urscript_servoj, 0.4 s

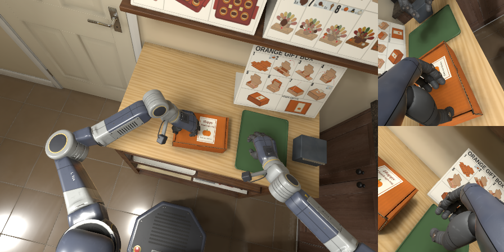R joints 69 102 -101 120 44 -36 65, 504 -196 1074, 30 9 -95, 91 27 31, 25, tips 15 27 124, 21 66 125, 4 66 125, -12 67 121, -28 69 109. L joints 37 79 -76 87 96 -74 -32, 495 71 1052, -1 5 -100, -20 98 5, 43, tips 15 -18 124, 21 -76 125, 4 -76 126, -12 -76 122, -28 -79 109. Torso joints 632. Base. Camera 207 63 1876, 36 -1 -93, 23 -97 9
servoj([1.2032, 1.7737, -1.7626, 2.0951, 0.7742, -0.6208, 1.1330]) # right
rq_move(190) # right
set_thumb([0.015, 0.027, 0.124]) # right
set_index([0.021, 0.066, 0.125]) # right
set_middle([0.004, 0.066, 0.125]) # right
set_ring([-0.012, 0.067, 0.121]) # right
set_little([-0.028, 0.069, 0.109]) # right
servoj([0.6449, 1.3825, -1.3210, 1.5192, 1.6682, -1.2904, -0.5539]) # left
rq_move(141) # left
set_thumb([0.015, -0.018, 0.124]) # left
set_index([0.021, -0.076, 0.125]) # left
set_middle([0.004, -0.076, 0.126]) # left
set_ring([-0.012, -0.076, 0.122]) # left
set_little([-0.028, -0.079, 0.109]) # left
set_torso([0.632])
set_base([0.000, 0.000, 0.0000])

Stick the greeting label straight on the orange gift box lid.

servoj([1.2018, 1.7747, -1.7627, 2.0931, 0.7757, -0.6204, 1.1323]) # right
servoj([0.8524, 1.3986, -1.2609, 1.5926, 1.7645, -1.4095, -0.6582]) # left
set_middle([0.004, -0.076, 0.125]) # left
